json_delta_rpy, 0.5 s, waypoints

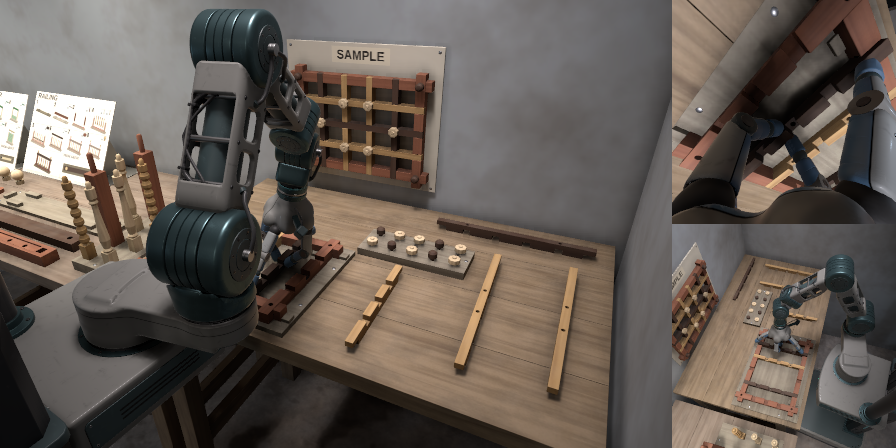R 410 -7 844, -5 20 -98, -11 97 21, 9, tips 0 -14 156, 114 0 146, 0 14 156, -118 0 143. Base. Camera -241 -611 1410, 71 51 -48, 56 -83 -3

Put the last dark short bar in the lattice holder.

{"arm": {"position": {"x": 0.4, "y": 0.5, "z": -10.0}, "rotation": {"roll": -4.3, "pitch": -0.9, "yaw": 0.1}, "grip": 0.00, "thumb": {"thumb_x": 0.0, "thumb_y": 26.2, "thumb_z": -18.5}, "index": {"index_x": -6.8, "index_y": 0.0, "index_z": 4.6}, "middle": {"middle_x": 0.0, "middle_y": -41.2, "middle_z": -35.0}, "ring": {"ring_x": 6.2, "ring_y": 0.0, "ring_z": 4.6}}, "base": {"forward": 0.1, "left": 0.0, "turn_left": 0.0}}
